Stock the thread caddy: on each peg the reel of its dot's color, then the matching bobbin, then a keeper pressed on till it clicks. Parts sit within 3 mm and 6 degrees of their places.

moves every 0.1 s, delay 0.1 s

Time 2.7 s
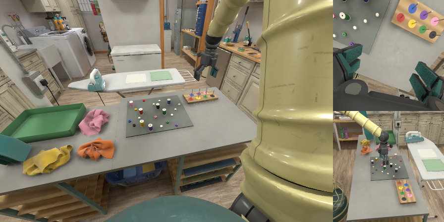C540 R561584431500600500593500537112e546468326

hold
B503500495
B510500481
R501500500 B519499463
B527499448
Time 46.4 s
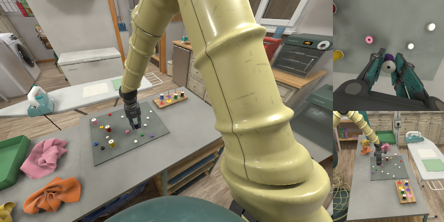C540 R456634382500600499595500532024e514481335

R524491548
R524490548
R524491548
R524491549
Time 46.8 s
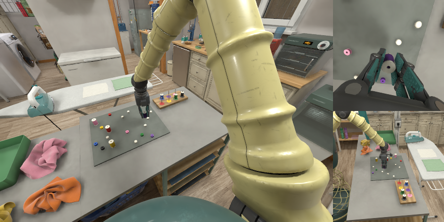C540 R466630403500600499595500533024e525486344

R525491549
R524491549e522515518
R524490549e521516518
R525491549e518517518
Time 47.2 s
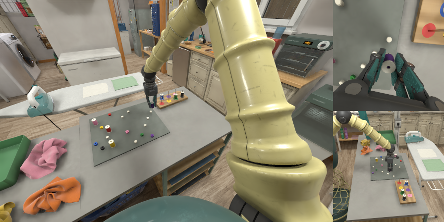C540 R477626424500600499595500533024e534492352

R524491549501501500500e516518517
R524491548
R524490548
R524491548
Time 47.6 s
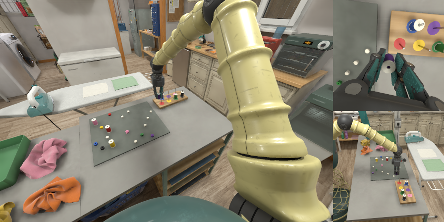C540 R487622445500600499595500532024e541500359

R524491548
R524491549
R522492546
R520493541
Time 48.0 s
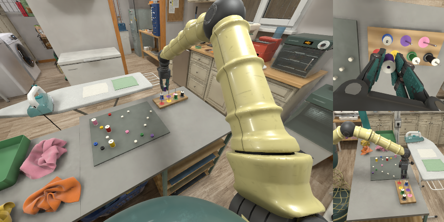C540 R498618466500600499595501532024e543512367

R514494529
R509496518
R504497509
R502498504
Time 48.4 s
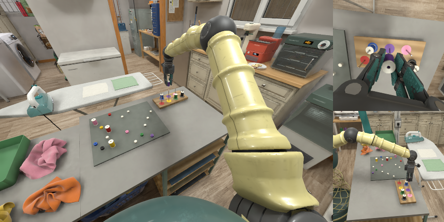C540 R503617478500600500595500532024e543519371

R500499501
hold
hold
hold
hold
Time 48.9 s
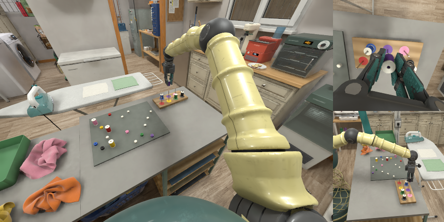C540 R504616478500600500595500532024e543519371

hold
R499499499
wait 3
R500506498
R500514496
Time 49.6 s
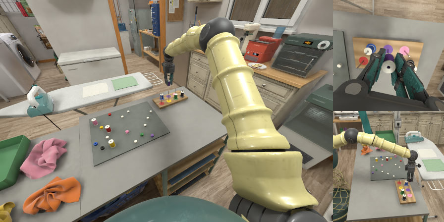C540 R503616478500600500595500532024e543519371

R501520496
R501521497
R500516498
R499510498
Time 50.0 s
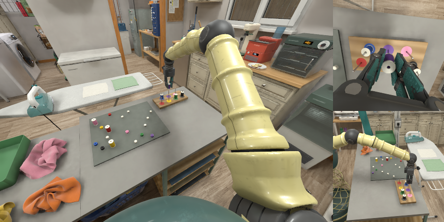C540 R504625477500600500595500532024e543522372

R499505499
R499503500
hold
hold
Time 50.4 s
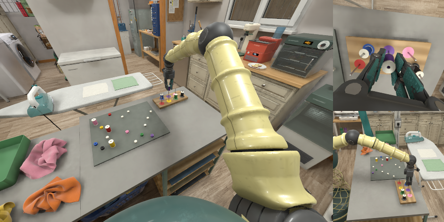C540 R504627477500600500595500532024e543522373

hold
hold
R500499499
R500505499e504503502
R500514500
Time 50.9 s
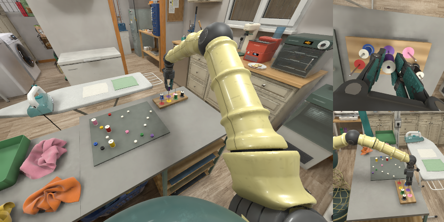C540 R504628477500600500595500532024e543523373

R500524500
R500530500
R500528500
R500518500
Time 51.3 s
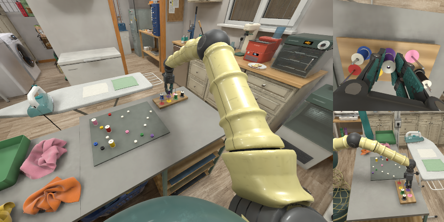C540 R504640477500600500595500532024e543529375

R500509500
R500505499
R499502500
hold
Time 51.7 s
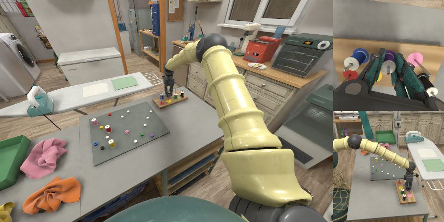C540 R504643477500600500595500532024e542530376

hold
hold
R500499499500500500517
hold
R500500500
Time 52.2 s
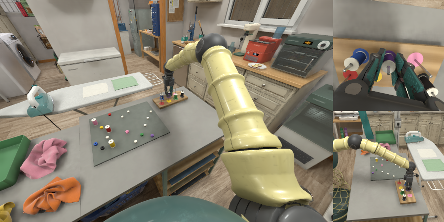C540 R504643477500600500595500532041e542530376

hold
hold
hold
R499486499
R499472499
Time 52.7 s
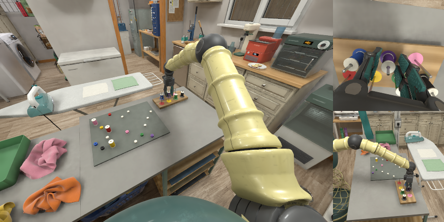C540 R504643477500600500595500532041e542530376

R497457496
R492452491
R479462480
R467480468e491471484
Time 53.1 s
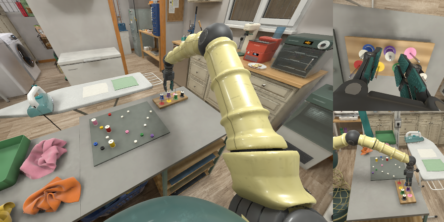C540 R501625475500600500595500532041e542518370

R460493462e487474485
R458500460e483477485
R459504460e480481486
R459505460e479484486
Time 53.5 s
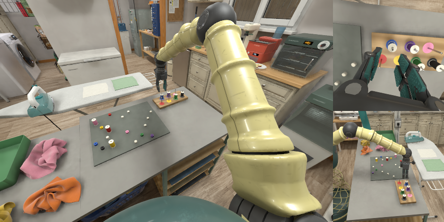C540 R485623458500600500595500532041e535507363

R459504461e478485486
R459505460e477486486
R459504460e476487486
R459505460
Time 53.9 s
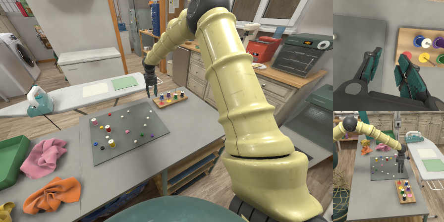C540 R467625441500600500595500532041e525501357

R460505461
R459504460
R459504461
R459505460
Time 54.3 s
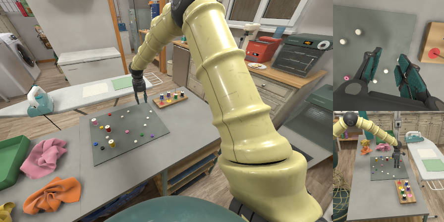C540 R450627424500600500595500532041e512497350

R459505460e474495485
R459504460e474496484
R460504461e473497483
R459504461e472499482
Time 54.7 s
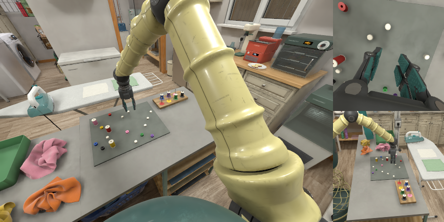C540 R432629407500600500595500532041e500495342

R459505459
R460505460
R461504462
R464504466
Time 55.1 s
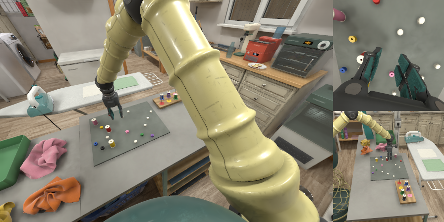C540 R415631390500600500595500532041e487495333

R473503475
R484502484
R492501492
R497500496
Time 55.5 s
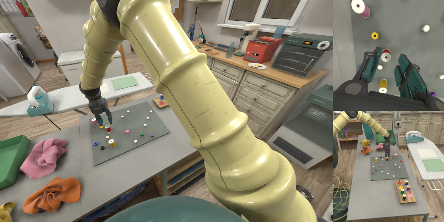C540 R405632380500600500595500532041e481495329

R499500498
hold
R500500500
hold
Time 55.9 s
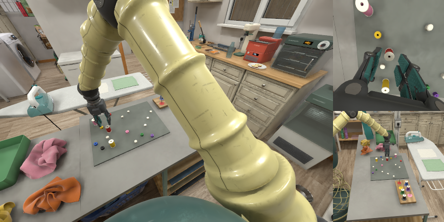C540 R405632379500600500595500532041e481495329

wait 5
R501500500
hold
R500500500
hold
R500501500
R501509500
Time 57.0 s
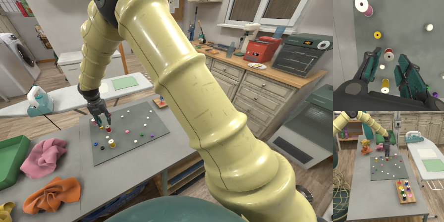C540 R405632379500600500595500532041e481496329

R502519499
R501526499
R500527500e498516515
R500522500e503514517
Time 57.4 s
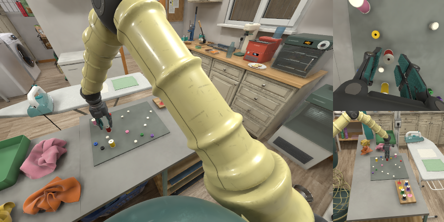C540 R405641379500600500595500532041e479501333

R501513500e503509512
R500507499
R499503499
R500502500
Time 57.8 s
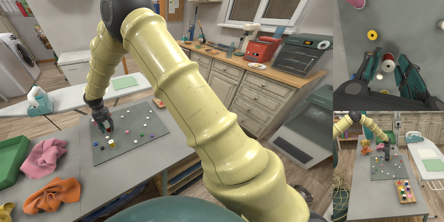C540 R405646379500600500595500532041e479504336

hold
hold
hold
R500499500500500500460
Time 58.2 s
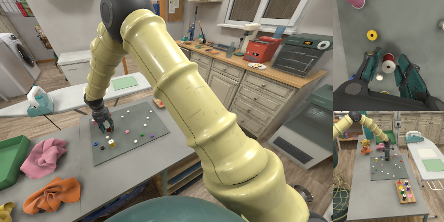C540 R405647379500600500595500532041e479504336

hold
hold
hold
hold
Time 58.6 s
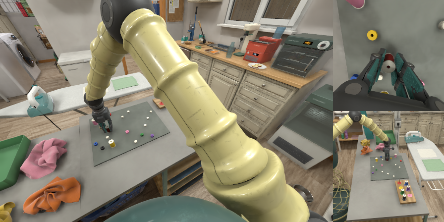C540 R405647379500600500595500532024e479504336

hold
R504490503
R510480508
R523477519
R534480530
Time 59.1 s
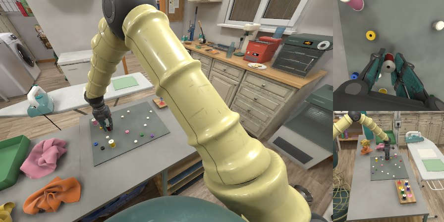C540 R408641382500600500595500532024e485500336

R540485535
R542488535e535494517
R542487535e535495517
R541487536e534496515
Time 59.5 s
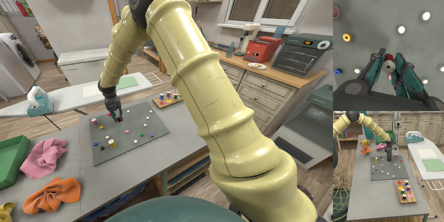C540 R425635396500600500595501532023e500496344

R541488536e532497514
R541488535e532498513
R541487535e532499512
R541488535
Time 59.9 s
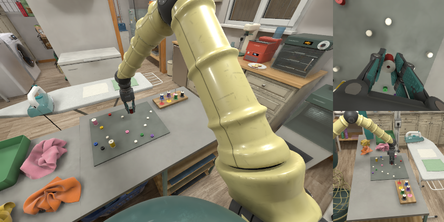C540 R443630412500600500595500532023e514496350

R541488536
R541488536
R540488535
R541488535
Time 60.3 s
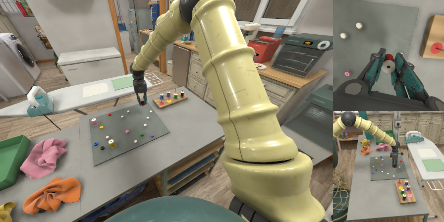C540 R461624428500600499595501532023e527497354

R541488535e529506510
R541488535e529508510
R539489533e525508509
R534490530e520508508
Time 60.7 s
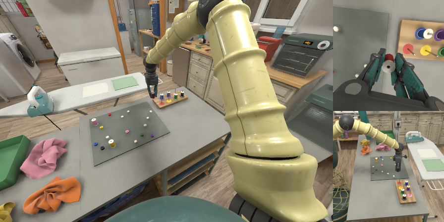C540 R478619443499600500595501532023e539500359

R524493521
R515495513
R508497506
R503498503
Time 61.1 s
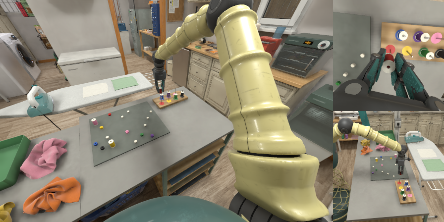C540 R488617451500600500595500532023e544502361

R501499501
hold
hold
hold
hold
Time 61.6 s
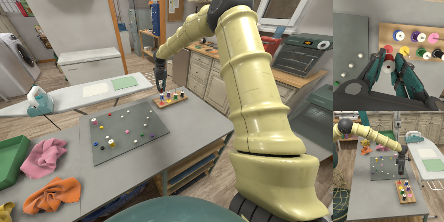C540 R489616452500600500595500532023e544502361

hold
R499499500
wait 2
R499500499
hold
R500501499
R501506498
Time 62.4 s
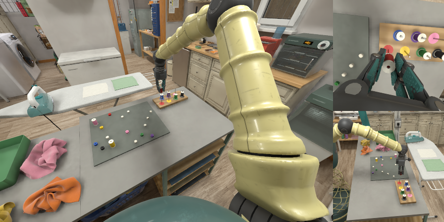C540 R488616452500600500595500532023e544502361

R502513496
R501519496
R501521497
R500516498
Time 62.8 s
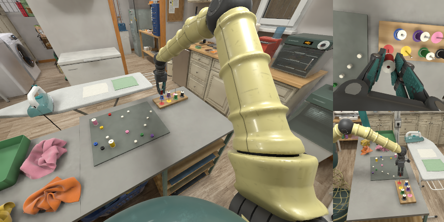C540 R489623451500600500595500532023e543504362

R500509499
R500504499
R500503499
hold
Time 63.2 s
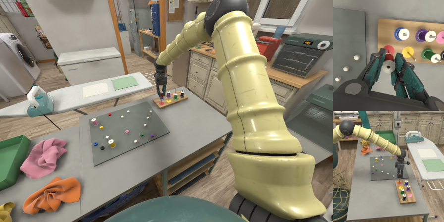C540 R489627450500600500595500532023e543505363

hold
R499499500
hold
hold
R500510500
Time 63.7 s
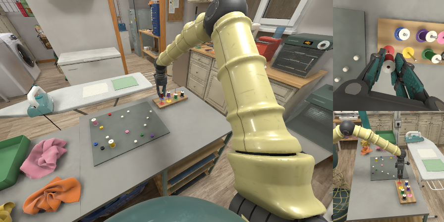C540 R489627450500600500595500532023e542505363

R500520500
R499529500
R500530500e498516510
R500523500501499500500e500513508
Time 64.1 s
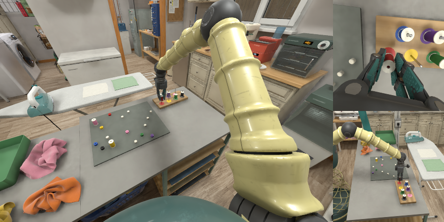C540 R489638450500600500595500532023e541511366

R500514500
R500507500
R500503500
R500501500
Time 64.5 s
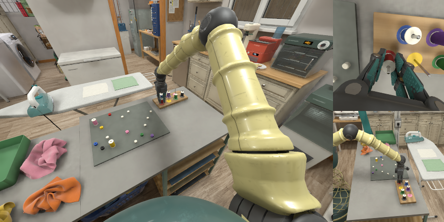C540 R489642451500600500594500533023e541513368

hold
hold
R500500500500500500517
hold
hold
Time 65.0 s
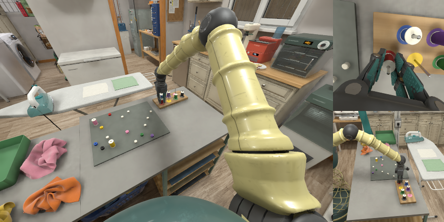C540 R489642451500600500595500533036e541513368

R499500499
hold
hold
hold
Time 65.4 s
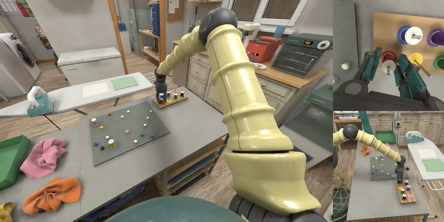C540 R489642450500600500595500533041e541513368

R500487500
R500473499
R498458497
R495454492
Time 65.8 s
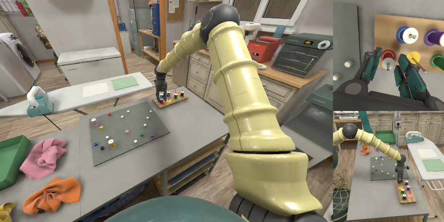C540 R489635450500600500595500533041e542508364

R485462479
R476478465e492474481
R470492457e487478482
R468501455e483482484
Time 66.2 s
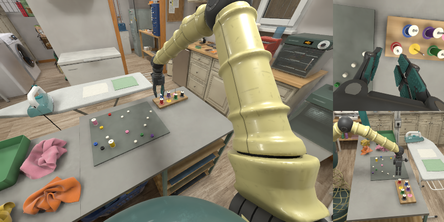C540 R482622440500600500595500533041e539496356

R469505456
R468505456
R468506455
R468505454
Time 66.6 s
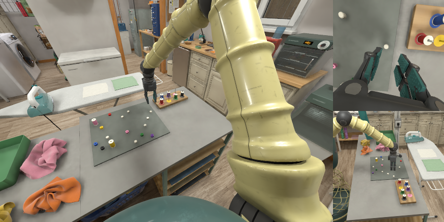C540 R468624420500600500595500533041e529490349

R469505455
R469506455e477491484
R469505455e477492484
R469505455e476492483
